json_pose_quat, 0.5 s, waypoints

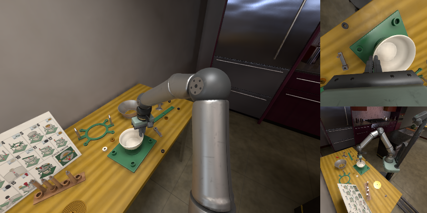R 535 93 96, -4 16 -99, -26 95 16, 3. Base. Camera 16 128 703, 75 -21 -62, -26 -96 0
{"arm": {"position": [0.535, 0.093, 0.096], "rotation": [0.010, 0.132, -0.988, -0.080], "gripper": 0.003}, "base": [0.000, 0.000, 0.000]}

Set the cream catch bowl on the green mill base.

{"arm": {"position": [0.532, 0.094, 0.071], "rotation": [0.013, 0.132, -0.987, -0.095], "gripper": 0.004}}
